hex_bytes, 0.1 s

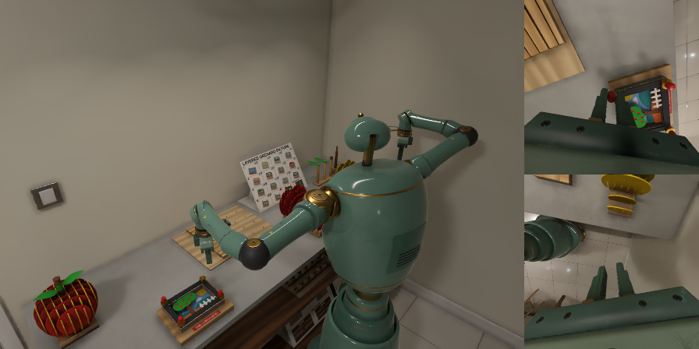R 713 664 1545, -1 100 0, 37 0 93, 18. L -224 820 956, 1 100 0, 21 0 -98, 16. Base. Camera 952, -1 44 90, 100 2 0

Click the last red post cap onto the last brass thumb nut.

800800800800800800D52788870834800800800FF0800800800
